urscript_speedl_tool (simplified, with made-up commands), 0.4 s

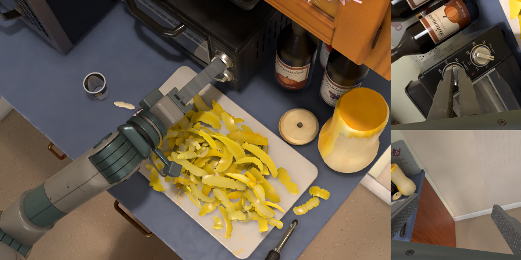R 175 835 -307, 48 48 73, 59 44 -68, 128. L -58 1027 487, 64 24 73, -44 90 8, 9. Camera 1166, -9 94 33, 100 9 0

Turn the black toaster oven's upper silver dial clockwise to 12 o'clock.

right: speedl(in_tool([0.000, 0.001, -0.001, 0.00, 0.00, 0.00]), a=5)
right: rq_move(0)
left: speedl(in_tool([0.000, 0.000, -0.001, -0.01, 0.00, 1.78]), a=5)
left: rq_move(255)
